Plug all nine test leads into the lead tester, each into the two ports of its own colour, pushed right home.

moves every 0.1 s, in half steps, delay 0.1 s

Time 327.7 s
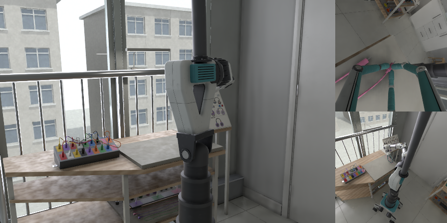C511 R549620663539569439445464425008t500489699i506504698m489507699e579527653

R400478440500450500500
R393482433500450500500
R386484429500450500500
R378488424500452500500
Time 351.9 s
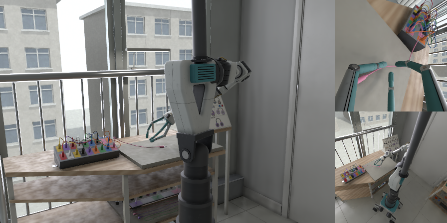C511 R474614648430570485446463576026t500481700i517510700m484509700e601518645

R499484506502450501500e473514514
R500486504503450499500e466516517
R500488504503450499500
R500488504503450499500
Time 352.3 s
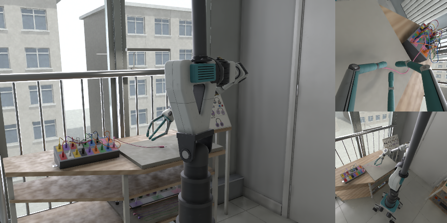C511 R475612648437570467428462557026t500481700i517510700m484509700e597520647

R500490504503450499500
R500488504503450499500
R500490504501450498500
R500490504501450498500
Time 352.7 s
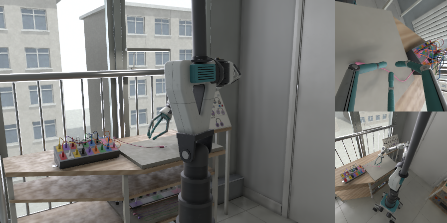C511 R476611648449571451414461534026t500481700i517510700m484509700e589521651

R498490503501450498500
R499490502503450499500
R497492501503450499500
R500492500503450499500
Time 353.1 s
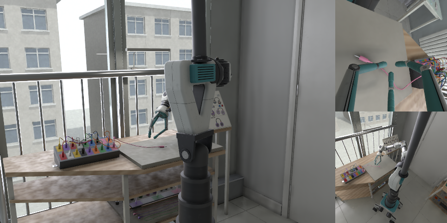C511 R476610648465571439408461508026t500481700i517510700m484509700e577521654

R498494499503450499500
R501494498503450499500
R499494497503450499500
R499494497501450498500
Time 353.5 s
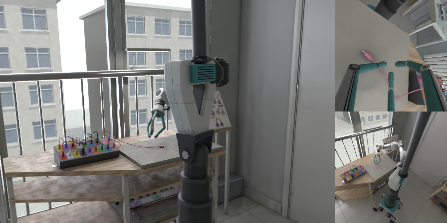C511 R478609648483572433410461482026t500481700i517510700m484509700e564521656

R499494497501450498500
R500496496501450498500
R500496496503450499500
R500496493503450499500
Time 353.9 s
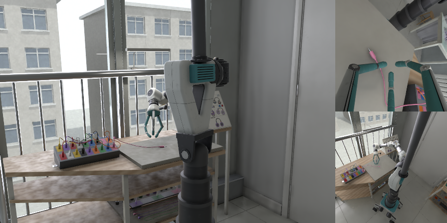C511 R479609648502572431418462457026t500481700i517510700m484509700e551522657

R500496493503450499500
R500498493503450499500
R500498493503448499500e429492486
R501498491503448499500
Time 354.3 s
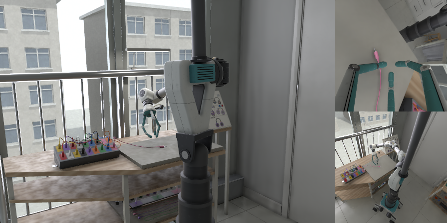C511 R480609648522573435434462435026t500481700i517510700m484509700e540522656

R501498491504448498500
R502500489503450499500
R504502490503450499500
R504502490503450499500
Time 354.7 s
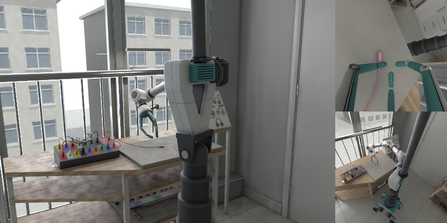C511 R481610648539574445455464419026t500481700i517510700m484509700e529520653

R505502489503450499500
R503504488503450499500
R503504488503450499500
R503504488503450499500
